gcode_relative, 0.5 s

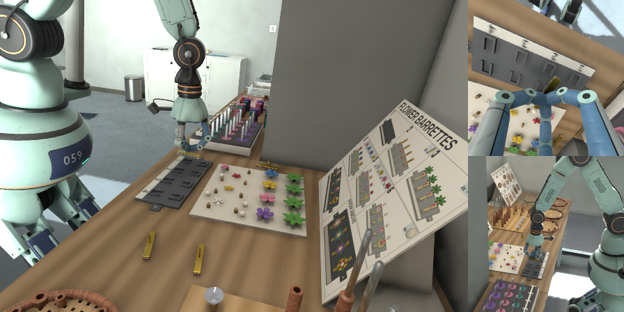R 356 72 73, 1 -1 -100, 12 99 -1, 0, tips 0 -6 131, 7 3 132, -7 3 132. Base. Camera 626 -591 383, -19 89 -41, 97 25 8

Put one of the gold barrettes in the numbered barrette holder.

G91 G1 X-4.9 Y53.1 Z-29.6 A-0.1 B0.0 C6.5 S2.0
